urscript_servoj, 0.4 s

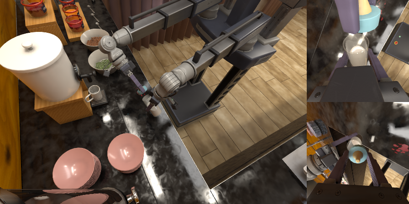R joints -17 187 191 47 -99 -161, 704 215 146, -37 64 -67, -10 -75 -65, 48. L joints 16 113 104 15 -86 -75, 678 283 77, 14 -22 -96, -86 -52 0, 49. Torso joints 738. Camera 868 594 715, -28 -43 -86, -90 43 8
servoj([-0.3041, 0.187, 0.191, 0.8169, -1.7365, -2.8138]) # right
rq_move(103) # right
servoj([0.2723, 0.113, 0.104, 0.2564, -1.5000, -1.3110]) # left
rq_move(99) # left
set_torso([0.738])

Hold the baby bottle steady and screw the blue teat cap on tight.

servoj([-0.3470, 0.186, 0.191, 0.7676, -1.6945, -2.8019]) # right
rq_move(134) # right
servoj([0.2606, 0.112, 0.104, 0.2151, -1.5118, -1.3099]) # left
rq_move(129) # left
